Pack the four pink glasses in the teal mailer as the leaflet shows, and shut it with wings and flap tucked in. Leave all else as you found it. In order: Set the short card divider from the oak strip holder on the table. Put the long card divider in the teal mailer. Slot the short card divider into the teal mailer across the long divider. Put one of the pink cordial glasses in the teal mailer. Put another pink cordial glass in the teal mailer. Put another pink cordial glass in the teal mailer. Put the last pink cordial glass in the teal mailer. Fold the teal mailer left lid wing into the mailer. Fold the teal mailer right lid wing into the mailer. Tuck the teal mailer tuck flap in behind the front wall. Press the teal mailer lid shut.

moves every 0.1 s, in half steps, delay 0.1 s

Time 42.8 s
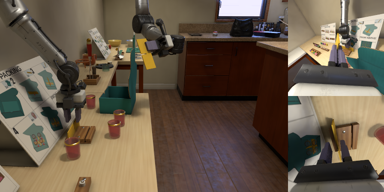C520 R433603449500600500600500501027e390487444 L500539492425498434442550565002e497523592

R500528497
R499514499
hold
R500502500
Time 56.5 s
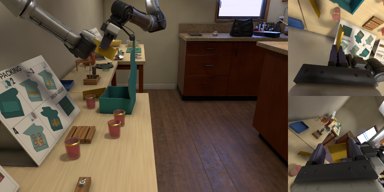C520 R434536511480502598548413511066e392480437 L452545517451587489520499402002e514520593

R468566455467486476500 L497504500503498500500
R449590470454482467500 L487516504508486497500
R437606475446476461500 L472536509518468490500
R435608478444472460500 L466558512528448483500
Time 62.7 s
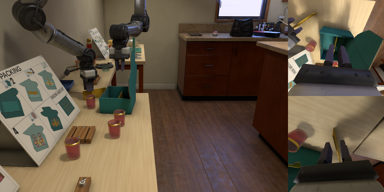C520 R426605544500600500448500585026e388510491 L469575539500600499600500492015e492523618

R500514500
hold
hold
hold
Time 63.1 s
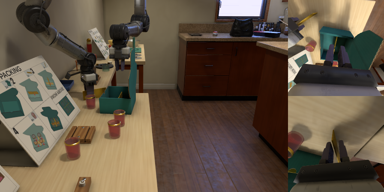C520 R427609544500600500448500585015e390511492 L469575539500600499600500492015e492523618

hold
hold
hold
R500488500 L497490503496500501500
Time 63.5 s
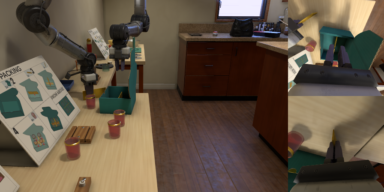C520 R427609544500600500448500585003e390511492 L469575539500600499600500492015e492523618

R500472500 L497480509492500500500
R504448496 L513472521486500500500
R513432490 L532468531482498502500
R531424480 L540474531484498502500
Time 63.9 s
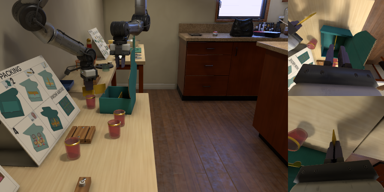C520 R427601543500600500448500585002e388509490 L470571542499600492600500492015e494522622

R545424471500502500500 L533484521490500502500
R557428455499510501500 L520494508
R569436447499522501500
R580450441500542500500e512502479
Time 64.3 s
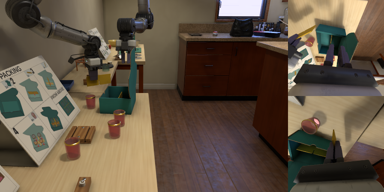C520 R437586537500600500452500588002e386506483 L476568546499599486600500492015e499520631

R585466438500558500500e517508491
R585488438499564499500
R578506445499560499500
R559522457500544500500
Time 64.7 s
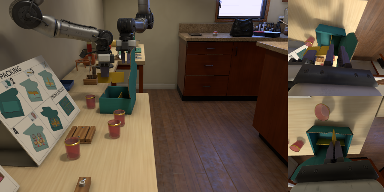C520 R454581524500600500489500599002e389508481 L476568546499599486600500492015e499520631

R539526471500528500500
R518522484500514500500
R506516494500506500500
hold
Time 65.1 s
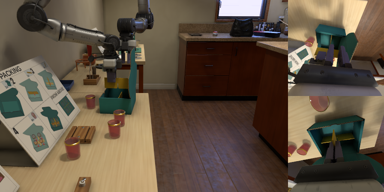C520 R461585519500600500508500600002e393511484 L476568546499599486600500492015e499520631

hold
hold
hold
R503508503
R507516504
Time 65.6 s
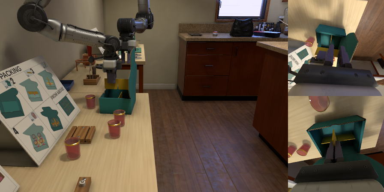C520 R461586519500600500508500600002e393511484 L476568546499599486600500492015e499520631

R509530506
R507538504
R503538503
R500532500
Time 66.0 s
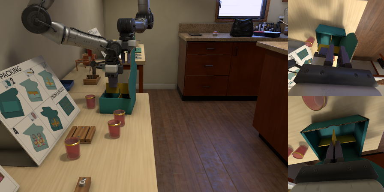C520 R462593520500600500508500600002e395513486 L476568546499599486600500492015e499520631

R500526500
R500524500
R500522497
R500520494
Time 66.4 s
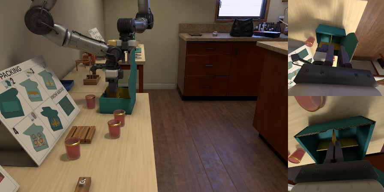C520 R462598520500600500508500600002e397514487 L476568546499599486600500492015e499520631

R498518493
R500518494
R500522497
R501524499
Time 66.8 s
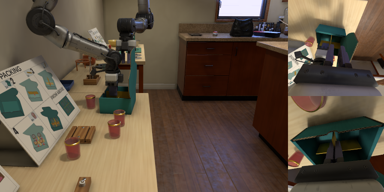C520 R462602519500600500508500600002e399514487 L476568546499599486600500492015e499520631

R501528501
R501528501
R501522501
R500512500500500500514
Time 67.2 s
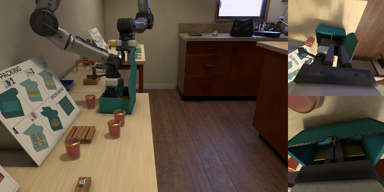C520 R462608519500600500508500600002e401516489 L476568546499599486600500492015e499520631

hold
hold
hold
hold
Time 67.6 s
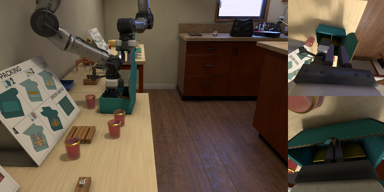C520 R462608519500600500508500600005e402516489 L476568546499599486600500492015e499520631

hold
hold
hold
R500486500 L486506503499500501540
R500470500 L469514506497500500540
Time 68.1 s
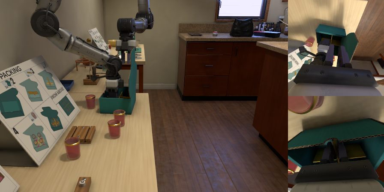C520 R462609519500600500508500600016e402516489 L476568546499599486600500492015e499520631

R497444497500498500500e478488476 L439526511494500500540
R497424492500490500500 L420536511492500500540
R501412473503466497500 L405544508492500500536
R501412453504440496500 L402546500492500500500e446500489
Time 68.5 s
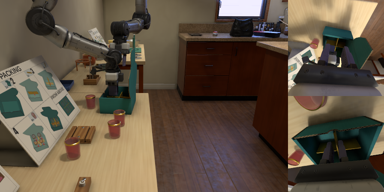C520 R462598518500600500505500600016e398514485 L465573548498598482600500492039e493520633

R502414432504416493500 L408544477490500502500e449504470
R503422425504406493500 L419542457490500502500
R502440441504424496500 L431538433490500502500
R501462462503450497500 L444532417490500502500
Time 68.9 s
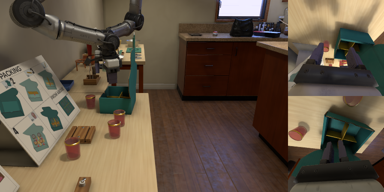C520 R463581507503600504454498589016e398505462 L446583544498597476600500492066e481521627

R500482483503474497500 L458528406490500502500
L469524403492500500500
L479518413493500502500e482498415
L485512435496500501500
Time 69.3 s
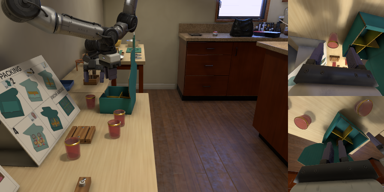C520 R463576502504600506435498576016e400500453 L437589525498595470600500492066e472522609

L491508463497500500500
L494504483
hold
hold
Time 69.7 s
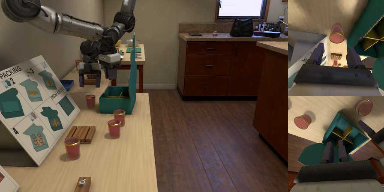C520 R463576502504600506435498576016e400500453 L434591516498595468600500492066e470521600

hold
L500500500
hold
L501510499496500501500
L501522499493500502500
L500540500489500500500
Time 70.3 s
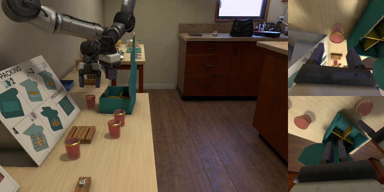C520 R463576502504600506435498576016e400500453 L434591515497594466600500492066e471521600

L499552499487500502500
L499554499489500500500
L501546499492500500478
L500532500
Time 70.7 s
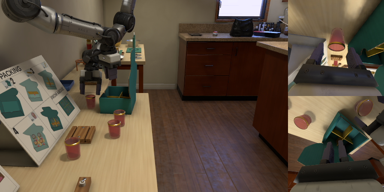C520 R463576502504600506435498576016e400500453 L434601515497591459600500492066e470521597

L503518500
hold
hold
L499500501
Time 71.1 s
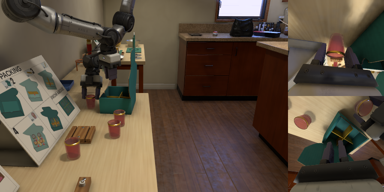C520 R463576502504600506435498576016e400500453 L435606515497590457600500492048e470520595

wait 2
L500500500500500500497
L500500500500500500497
L500500500500500500497
L500500500500500500497
R500500497500500500540 L500498500500500500497
R497502486500504500540 L500486500500500500497
R494506469499508501540 L500468500501498501500
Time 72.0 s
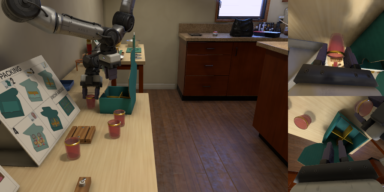C520 R463576502504600506435498576016e400500453 L435606515497590457600500492046e470520595

R484510439500516503540 L504440501503490503500e508506535
R479514413500522503540 L510416504506476503500e496502547
R475516394497526503539 L523404511510450504500e472494551
R473518393497526503500 L538406515513428504500e448486547
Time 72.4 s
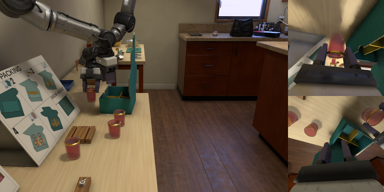C520 R460577490503600506443497582036e397495448 L436594516499591459600501500046e470521602

R472518391499528501500 L560422522513412501500e440482539
R473518387499528501500 L575444523511404500500e441480526
R473518387497528503500 L589468526506400497500e452480515
R475518389497528503500 L602488527501400493500e463484503
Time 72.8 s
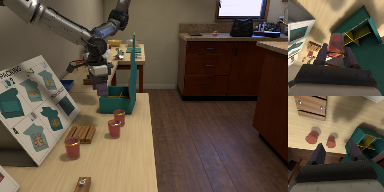C520 R455581468503600504460497592066e394485440 L447578520517595472584501554046e459518610

R475518391499528501500 L614506530497402489500e477490495
R475518391499528501500 L612520528494408486500
R475518389497528503500 L592528523494428486500
R473518390497528503500 L565530516496450490500
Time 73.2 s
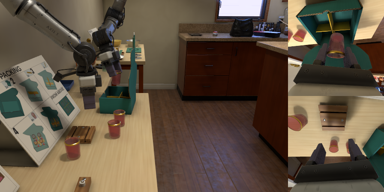C520 R450585445502600503480498598066e394479435 L468578526536593489531499595046e454515610

R473516390497528503500 L534524508497472494500
R475516397499526501500 L513518504
R478514414497522500500
R485510435497518500500
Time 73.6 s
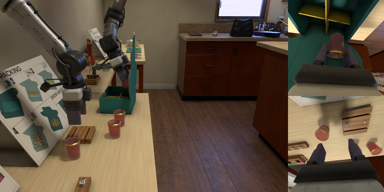C520 R444589422500600501499499600066e396477433 L477583528541591497507500600046e454516607

R491506461
R497504480 L501500499
hold
hold
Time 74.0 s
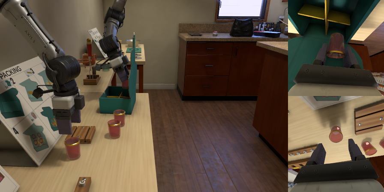C520 R442590413500600500507500600066e398478432 L477584528542591496508500600046e455516607

hold
R500510500 L500510500
R499522499 L500524500
R500540500 L501544501
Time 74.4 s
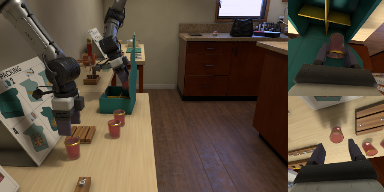C520 R442592413500600500507500600066e398479433 L477585528542591496508500600046e455516607

R500554497 L503560500
R501556499 L503568500
R499548499499500501478 L501566499e536514471
R499530499 L499554499500500500500e536512477
